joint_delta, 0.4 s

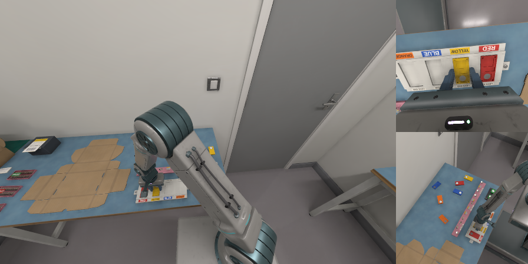R joints -52 37 0 117 0 25 50, 332 355 26, 0 1 -100, -5 100 1, 36. Torso joints 537. Base. Camera 6 146 734, 73 -4 -68, -5 -100 0

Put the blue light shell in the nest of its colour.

R500496500501500504500510
